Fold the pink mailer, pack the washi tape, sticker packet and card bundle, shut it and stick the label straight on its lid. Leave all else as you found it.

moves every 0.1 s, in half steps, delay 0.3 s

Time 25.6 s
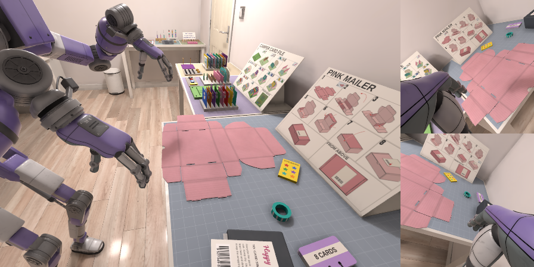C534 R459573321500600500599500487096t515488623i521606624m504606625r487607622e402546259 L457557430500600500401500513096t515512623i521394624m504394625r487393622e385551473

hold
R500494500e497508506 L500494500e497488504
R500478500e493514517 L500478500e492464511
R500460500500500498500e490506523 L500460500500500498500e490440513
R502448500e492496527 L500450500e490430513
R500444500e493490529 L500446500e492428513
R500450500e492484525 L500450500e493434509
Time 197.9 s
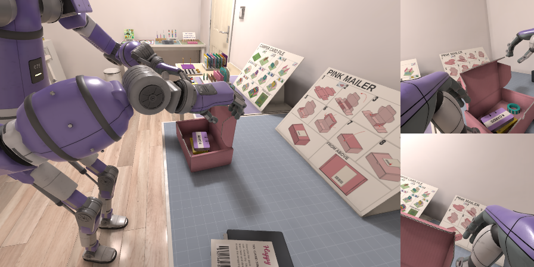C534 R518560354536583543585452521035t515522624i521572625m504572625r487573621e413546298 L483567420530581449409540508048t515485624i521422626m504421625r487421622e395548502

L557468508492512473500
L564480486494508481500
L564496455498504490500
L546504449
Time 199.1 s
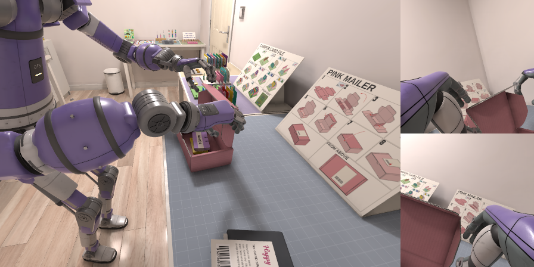C534 R518567356536583543585452521035t515522624i521572625m504572625r487573621e413548299 L505557416545565439426566516048t515485624i521422626m504421625r487421622e409547497

hold
hold
R490500512 L507504484498498502500
R483500524500498500500 L514508470
R486502521 L512514473
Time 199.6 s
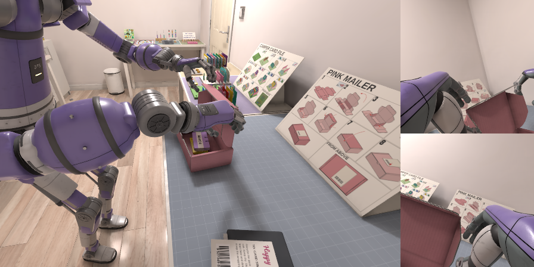C534 R518567356536583543585452521035t515522624i521572625m504572625r487573621e413548299 L505557416545565439426566516048t515485624i521422626m504421625r487421622e409547497

R492500512 L507520484
R495500505 L502516491
R494502501i500499500 L497514495502498498500
R489506496 L487514495504498489500t499500501
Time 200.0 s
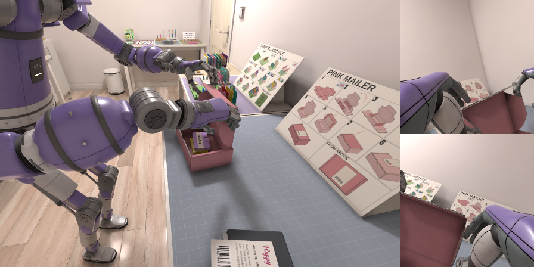C534 R516567359536583543585452521036t515522624i521573625m504572625r487573621e412549300 L507560411545565438425565515048t515485624i521422626m504421625r487421622e411551492

R482510494 L477514491508500480500m501502501
R478518493 L471516488511500475500m501503500
R480522492 L469518488511500475500i499502500m500504500
R482526494 L471520490509500475500
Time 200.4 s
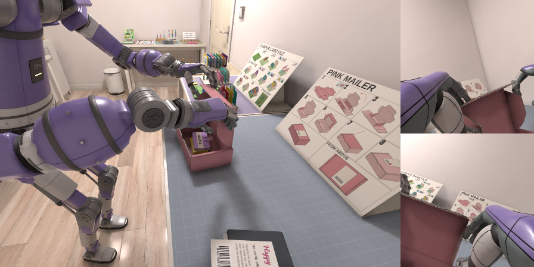C534 R514568359536583543585452521035t515522624i521572625m504572625r487573621e409550299 L506561410549563440430570515050t515485625i522420626m504419625r487421622e407556489

R484528493 L473522490509500475500i499503499m500505499
R487528495 L473522490511500475500t501499499
R487528495 L473524490510500473500i500504499
R489528496 L473524490510500473500m501505500
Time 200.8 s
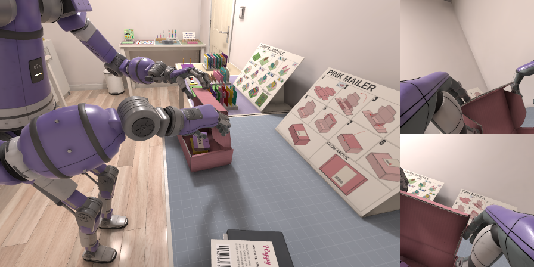C534 R509573358536583543585452521035t515522624i521572625m504572625r487573621e405551298 L499564408561556444445581521050t514485625i521420626m504419626r487421622e397563484

R491530498i499501500 L473526490511500475500i500503500
R493528497 L475526491509500475500m500505500
R497524495 L478526493509500475500
R509490477498500500500 L487518495507500484500
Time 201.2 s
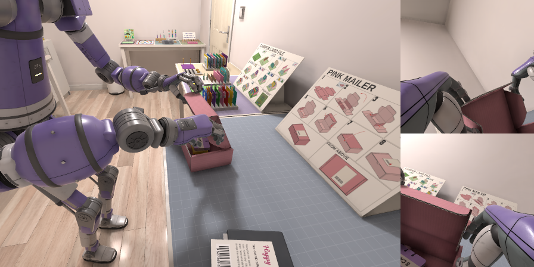C534 R506579357536583543585452522035t515522624i521571625m504572625r487573621e402552297 L494567406572546448463589527049t515485624i521422625m504421625r487421622e388568478

R518450463i501500500
R509424477494500501500 Li500501500
R496414501490500502500 Li500501501
R490414519488502503500 Lm501503499
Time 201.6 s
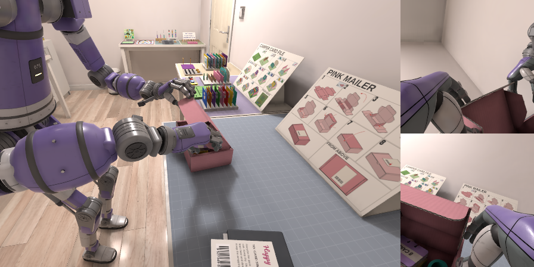C534 R507579353536583543585452522035t515522624i520572625m504572625r487573621e403548294 L490570405578537450477592531048t515485624i521423625m504422626r487421622e384571473

R486420530488502503500e524486499
R481444553488502503500
R473474574488500503500 Lt501499501i499500500
R472494586488500503500 Lm500502500
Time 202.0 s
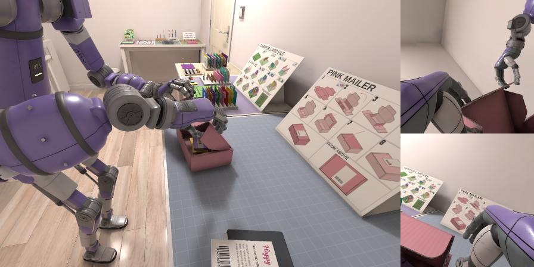C534 R506561354535586536586455524035t515522624i521572625m504572625r487573621e406545293 L490570405578537450477592531047t515485624i521423626m504422625r487421622e384571473

R471504590489500505500
R471506590488500503500
R473506582488500503500 Li501500499m500502499
R482504549
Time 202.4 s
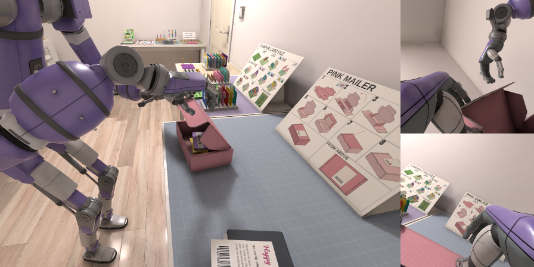C534 R500556370533590528587459528035t515522624i521572625m504572625r487573621e413551303 L490570405578537450476592532047t515485625i520422626m504422625r487421622e384571474

R494502518498500500500 Lt500499499
R500502500
Lt500500499
hold
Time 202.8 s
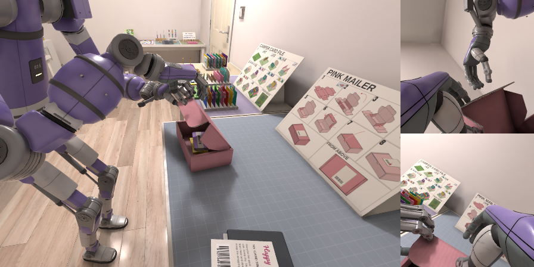C534 R495557384532592522588462530035t515522624i521572625m504572625r487573621e417554311 L490571405578537450476592532048t515484625i521422625m504422625r487421622e384571474

hold
hold
R498518500500502500500 Lm500502500
R497536503500504500500 Lt500500501i500501501
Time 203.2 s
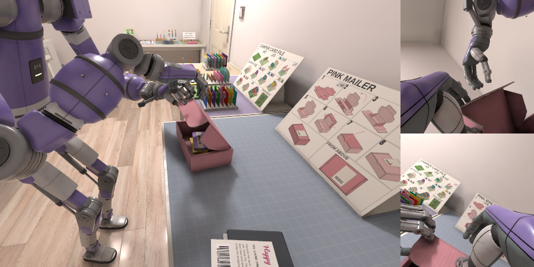C534 R496557384532592522588462530035t515522624i521572625m504572625r487573621e417554311 L490571405578537450476592532048t515484624i521421625m504422625r487421622e384571474

R501542504498504502500
R505542505497504507500 Lm500503500
R513540505497502513500 L502502500
R517540504494500520500
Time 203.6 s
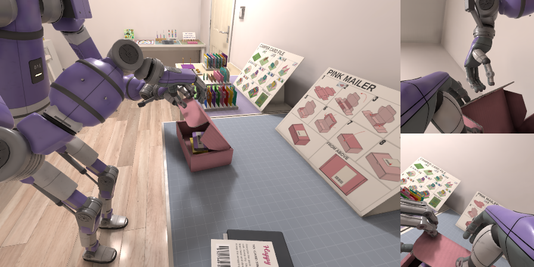C534 R495562384532592521588463528035t515522624i521572625m504572625r487573621e415557312 L490571405578537450476592532048t515485624i521421626m504421625r487421622e384571474

R513540503495500515500
R504540501497500507500 Li500499499m500498500
R500528500i500499500
Lt500498499
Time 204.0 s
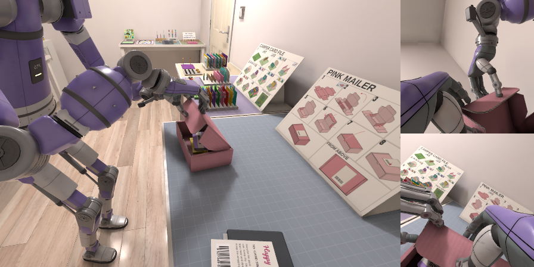C534 R497570385523596518592473528037t515521624i521573625m504573625r487573621e418557316 L490571405578538450476592532047t515485625i521422626m504424625r487421622e384571474

Rm500498501
Rt501503500
Rt501504500
R500508498m501498500 L501498504t501498500
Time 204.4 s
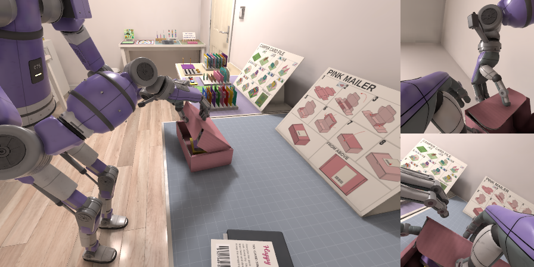C534 R498574385521596517592474529038t515519625i521572625m504573625r487573621e417557316 L490571405578538450476592532049t515486624i521421625m504422625r487421622e384571474

R493516497504500491500t501505499 L498490529500502500500
R487526495507500478500m500497499 L494484557500504502500t501498500
R485530495508500474500t500506499 L489488562501502512500t500499500
R485530495508502474500e436524490 L487496554501496524500t500498500i500502500m500502500r500503500
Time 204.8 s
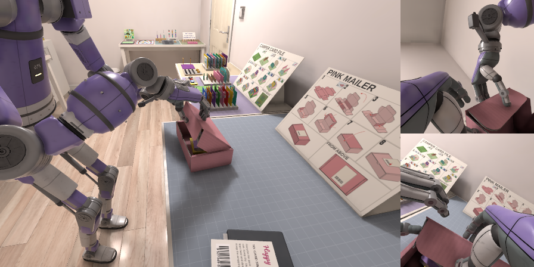C534 R497575385522596518592473529038t515519625i521572625m504573626r487573621e415558315 L490570406578538450476592532048t515485624i521421625m504422625r487421622e384570476

R485530495508502474500 L492502537503492532500t500496500i500505500m500505500r500505500
R485530495508500474500t500506499 L494506520505490534500t500496500r500505500
R485530495508500474500m500496499 L497506513506490536500t500496500i500504500m500505500r500505500
R485524495507500478500 L498504509504490536500t500497500i500504500m500504500r500505500
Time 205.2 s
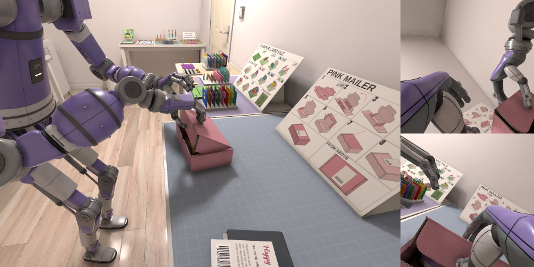C534 R495580384540589523585454526038t515520624i521572625m504573626r487573621e401564313 L488569418573548451465588532045t515483624i521423625m504423625r487423622e382562489

R489516496503500487500 L499504506504490536500t500497500i500504500m500504500r500505500
R495508497501500496500t501506499m500494498 L501506506506492536500t499497500i500504500m500504500r500505500e538466531
R500502498 L501506506506492536500t499497500i500504500m500504500r500505500
Ri499498499 L501506504506490536500t500496500i500504500m500504500r500505500
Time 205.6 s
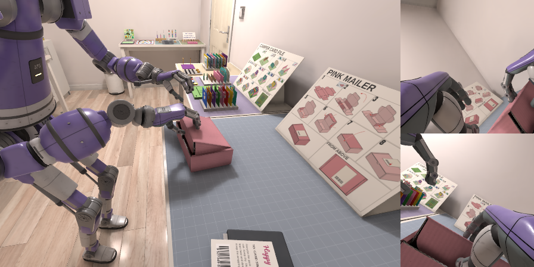C534 R492585383555579528576439523038t515521624i521573626m504574626r487573621e390568316 L487571421560568458440573532034t516478624i521428625m504429625r487429622e386557496

Rm500494498 L499508504504490536500t500496500i500504500m500504500r500505500
Rm500493498 L501506504503490534500t500496500i500504500m500504500r500505500
Rt500504500i500499500m500496499r500498500 L501506504506490536500t500496500i500504500m500505500r500505500
Rt500506499i500498500m500497499r500495500 L500506502506492536500t500496500i500504500m500505500r500505500e549482499
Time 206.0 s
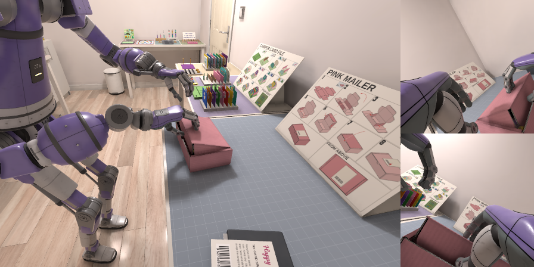C534 R492585383556578528575438523037t515521624i521573625m504574625r487573621e389568316 L486573422542583465421553530025t515474624i521434625m504435625r487436622e394551500

Rt500508499i500497500 L503506503504492536500t500496500i500504500m500505500r500505500
Ri500496500r500499500 L503508505504490536500t500496500i500504500m500505500r500505500
Rr500499500 L501508504506490536500t500496500i500504500m500505500r500505500
L501508504506492536500t500496500i500504500m500505500r500505500
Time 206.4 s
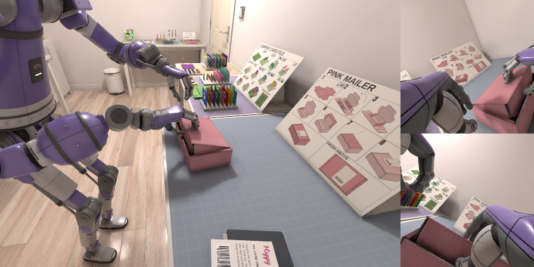C534 R492585383556578528575438523037t515521624i520573625m504574625r487572622e389568316 L485575423521593470407529525015t515469624i521439625m504441625r487442622e404548500

Rt500506499 L503510503504492536500t500496500i500504500m500505500r500503500
Rt500504499i500498499m500498500 L503510503505490534500t500496500i500504500
L502504502504494520500t500495500i500505500
Rt500503500i500499500 Lt500495500i500504500
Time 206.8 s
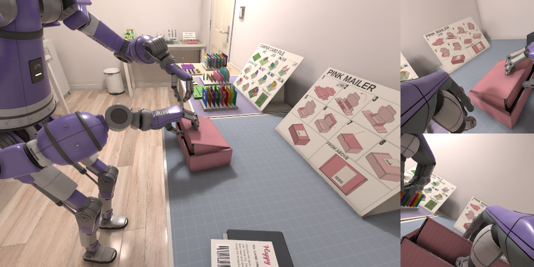C534 R492585383556578528575438523036t515522624i521572626m504574625r487572622e389568316 L484577425496597474402501518004t515465624i521444625m504447625r487448622e413546496

Rt500504500 Lt500495500
Rt500506499i500497500 L500500500500500500500t500492497i499505498m500503499
R502500500500500502500t500505499i500498499 Lt502481492i499512495m500506497
R500498500497500515500t500501500i500499500m500499500r500499500 Lt503478490i499514494m501506497
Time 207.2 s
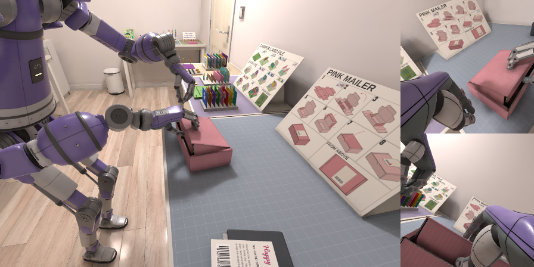C534 R492585383556578528575438523037t515521624i521573625m504574625r487572622e389568316 L484578425485596476402488515000t515460625i521448626m504449625r487449622e416546494

R496498501492500528500t500499500i500501500m500501500r500501500 Lt502488496i499509497m500503499
R494498501489500535500t500498500i500502500m500501500r500502500 Lt500499499i498503499m500499500
R492498502489500533500t500499500i500502500m500501500r500502500 Lt500500499i498502499
R494498501493498522500t500498500i500503500m500501500r500502500 Lt500499499
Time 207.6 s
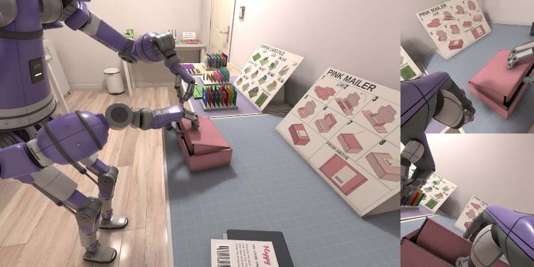C534 R491585383550583526580445524038t515520625i521573625m504575626r487573622e394566313 L484578425485596476402488515000t515455623i523449625m504451625r487449622e416546494

R496502499497498507500t500494500i500505500m500504499r500506500 Lm500501500
R495516497501500496500t500490500i500509500m500508499r500510499
R493530497504500491500t500492500m500508499
R496534499504500491500m500506500
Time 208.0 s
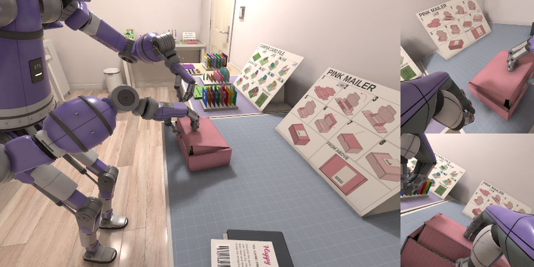C534 R490585383533592521588462528044t515518625i521576625m504578626r487576622e401562311 L484578425485596476402488515000t515458623i521449625m504450625r487449622e416546494

R496532499502500491500
R498532498503500493500
R498528498503500493500m500499501
R498520498
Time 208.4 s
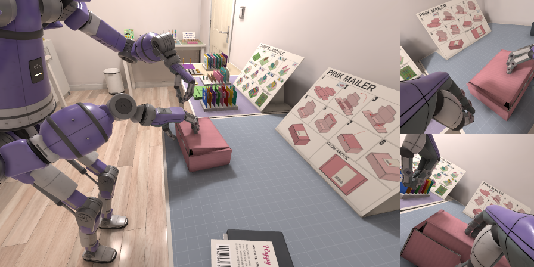C534 R488590382538590523586457527061t515510625i521584625m504588625r487585621e395565312 L484578425485596476402488515000t514458623i521449625m504451625r487449622e416546494

Rm500497500
Rm500496500
Rm500494500
R500502500
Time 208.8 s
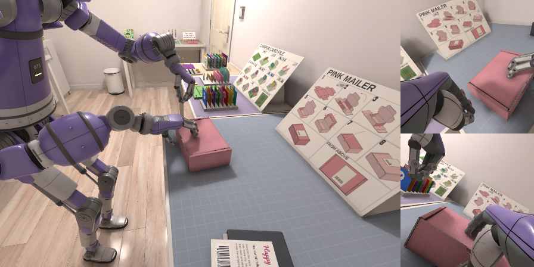C534 R488594382542587524584452527063t515509625i521584625m504590625r487585621e392566313 L484578425485596476402488515000t514458624i521449625m504451625r487449622e416546494

R498478500m500493500e512492489
R498450498500502502500t500502500i500497500m500496500r500497500e516486482
R501436487502502498500t500508500i500492500m500495500r500491500
R501442469501504494500t500511500i500488500m500491500r500488500
R500464436500508490500t500511500i500488500m500488500r500488500
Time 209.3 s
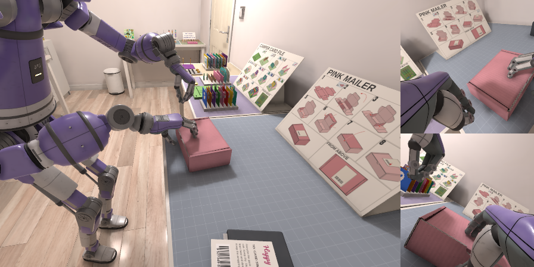C534 R488591382542588524584453526060t515509625i521584625m504584625r487585621e394565311 L484578425485596476402488515000t514458624i521449625m504451625r487449622e416546494

R502486409499512486500t500509500i500495500m500488500r500495500
R506496396500512482500t500503500i500496500m500495500r500496500
R506498398500512482500t500503500m500496500 L503500495
R504498399500512482500t500505498i500495499 L522502471
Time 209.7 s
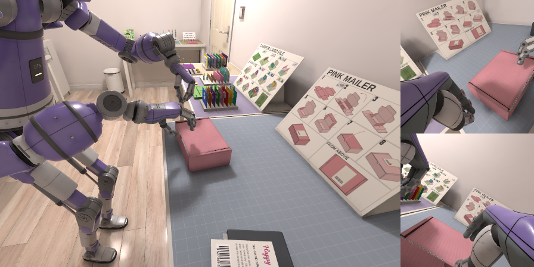C534 R488581372548585522583448522036t515521625i521571626m504574625r487571621e389561303 L484578425485596476402488515000t514458624i521449625m504451625r487449622e416546494

R504498399500512482500t500502500i500499500 L543502443
R506500398500514484500 L550500430
R506500396498514484500 L552498429
R504498397498514482500 L550500430
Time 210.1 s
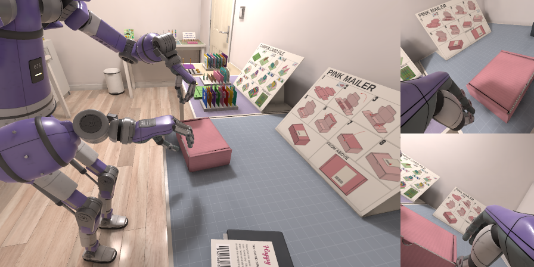C534 R489579349561578517576437515026t515527624i521567625m504568625r487569621e376558298 L488578421485596476402488515000t514458624i521449625m504451625r487449622e422548487

R504498399500512482500 L545500437
R506500396500514482500 L530500459
R506498398500514482500
R506498398500514482500 L500500498
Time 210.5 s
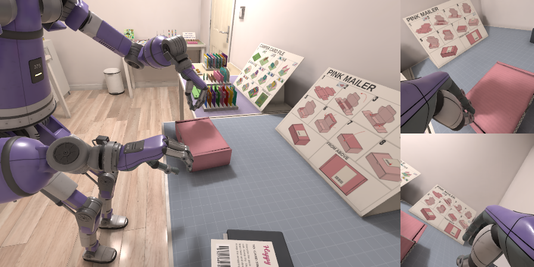C534 R491579326572569510569428508027t515526625i521568625m504568625r487569621e368559300 L499578405484596476402488515000t514458624i521449625m504451625r487449622e432548472

R506498398500512484500
R511504401498512484500
R516512406498512484500e537524527
R533538435499510488500e561526534
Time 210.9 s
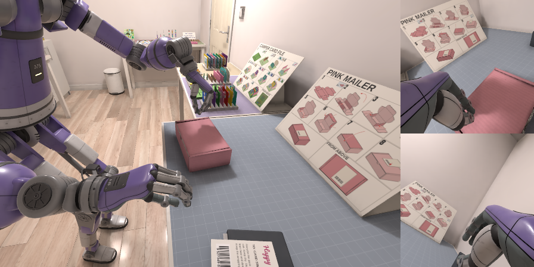C534 R492578303581558503558419502027t515526625i521568625m504568625r487569621e367562304 L501578402485596476402488515000t514458624i521449625m504451625r487449622e434548470

R546560469e576520530
R537544490e556512520
R512518499e518504506
R500502500
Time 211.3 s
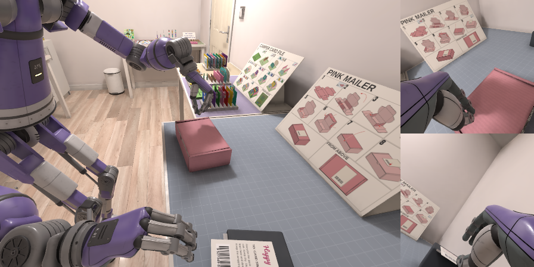C534 R498583286587550497550413498027t515526625i521568625m504568625r487569621e379566310 L501577402485596476402489515000t514458624i521449625m504451625r487449622e434548470

hold
hold
hold
R518500500
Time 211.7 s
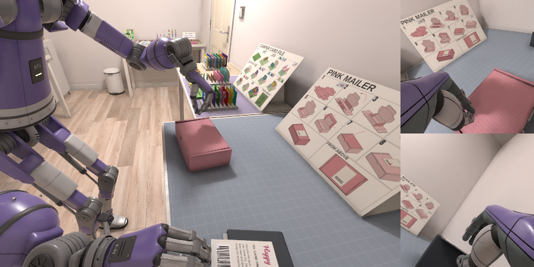C534 R501587285587550497550413498027t515526625i521568625m504568625r487569621e381567311 L501578402485596476402489515000t514458624i521449625m504451625r487449622e434548470

R539500500
R549500499500502500500
R543500499
R525500501
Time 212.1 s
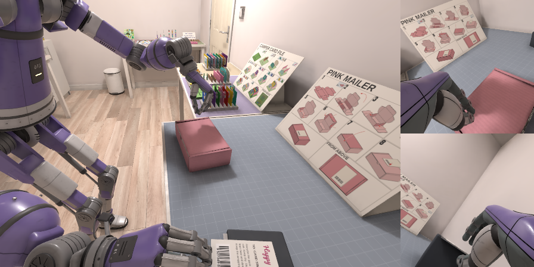C534 R504587285587550497550413498027t515526625i521568625m504568625r487569621e386566311 L501578402485596476402488515000t514458624i521449625m504451625r487449622e434548470

hold
R500500500
Rt500504500i500497500m500497500r500498500
Rt500506500i500495500m500495500r500495500
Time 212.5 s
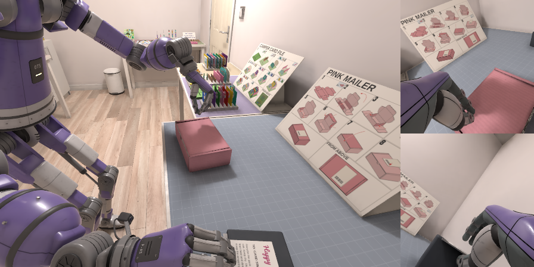C534 R511587285586550496550413498027t515526625i521568625m504568625r487569621e392565312 L501578402485596476402488515000t514458624i521449625m504451625r487449622e434548470

Rt500506500i500494500m500495500
Rt500505500i500494500m500495500r500495500 Lt501497499
Rt500505500i500494500m500495500r500495500
Rt500505500i500494500m500495500r500495500
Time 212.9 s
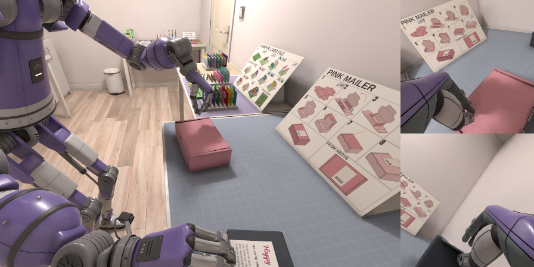C534 R511587285586550496550413498018t515531625i521563626m504563625r487565621e392565312 L501578402485596476402488515000t514458624i521449625m504451625r487449622e434548470

Rt500505500i500494500m500495500r500495500
Rt500506500i500494500m500495500r500495500
Rt500506500i500494500m500495500r500495500
Ri500497500m500497500r500495500
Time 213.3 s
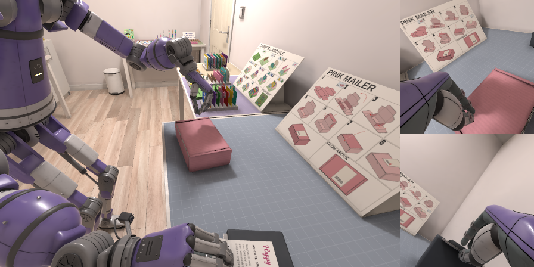C534 R511587285586550496550413498005t515537625i521556626m504557625r487559621e392565312 L501578402485596476402488515000t515458623i521449625m504451625r487449622e434548470

Rt500506498i500496498m500499499r500493500
Rt501510496i500493497m500499498
Rt501513494i499492496m500498498r501498499
Ri499493497r501497499
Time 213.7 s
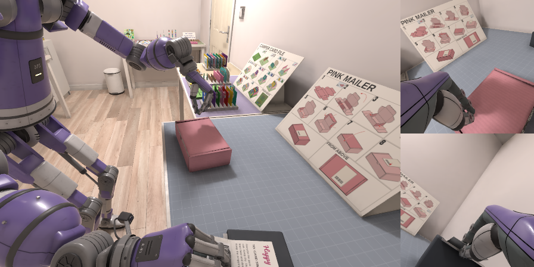C534 R511587285586550496550413498000t515539625i521553626m504554626r487552622e392565312 L501578402485596476402488515000t515458623i521449625m504451625r487449622e434548470

Rt501514495m500498499
Rt501513496i500493498r500498499
Rr501497499
R500496500
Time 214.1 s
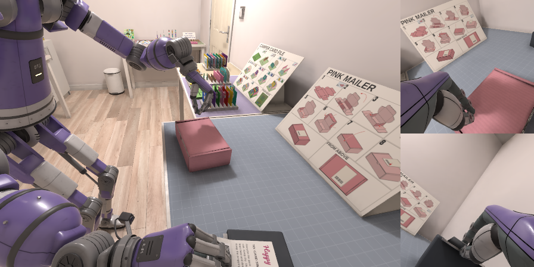C534 R511587285586550496550413498000t515540624i521552625m504553624r487551622e392565312 L501578402485596476402488515000t515458623i521449625m504451625r487449622e434548470

R496476499i499492497
R490450500
R474432510
R463422527500498500500
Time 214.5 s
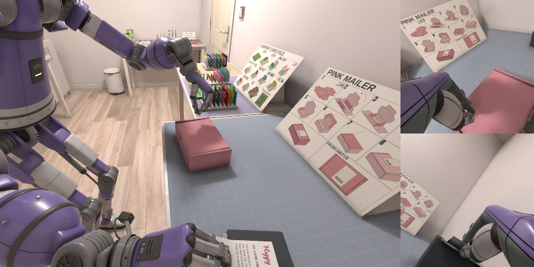C534 R511585285587550496550413498000t515541624i521552626m504553624r488550622e391565311 L501578402485596476402488515000t515458623i521449625m504451625r487449622e434548470

R469438554500494500500
R481462582502490498500
R494484593500488498500
R499496598500488500500 Lt500497499
